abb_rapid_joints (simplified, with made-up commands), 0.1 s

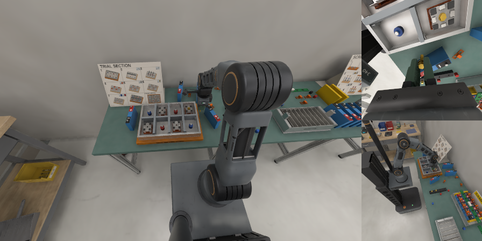R joints 0 18 113 0 49 -82, 470 -1 171, 0 -1 -100, 99 -13 0, 12. Torso joints 522. Base. Head -5 56. Camera 11 160 718, 56 -5 -83, -9 -100 0
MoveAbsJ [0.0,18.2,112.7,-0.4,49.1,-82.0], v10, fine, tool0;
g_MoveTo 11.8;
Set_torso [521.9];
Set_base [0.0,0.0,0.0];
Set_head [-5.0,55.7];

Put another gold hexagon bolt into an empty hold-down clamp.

MoveAbsJ [-7.3,16.2,115.8,0.4,48.1,-92.7], v300, fine, tool0;
g_MoveTo 0.0;
Set_head [-5.1,55.6];
